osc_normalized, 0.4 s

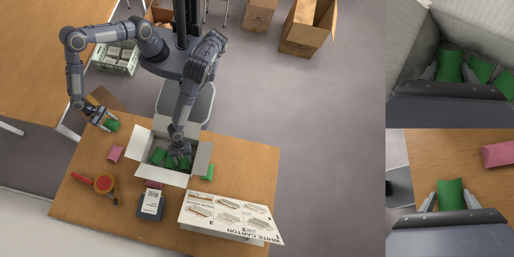R 523 -287 18, 9 57 -82, 99 -16 0, 69. L 641 172 34, 41 23 -88, 34 -93 -9, 62. Base. Camera 868 289 1226, -33 -9 -94, -24 97 -1

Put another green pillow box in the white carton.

[-0.002, -0.003, 0.001, 0.005, 0.005, -0.001, -0.15, 0.005, 0.002, -0.028, 0.000, 0.000, 0.000, -0.40, 0.000, 0.000, 0.000]
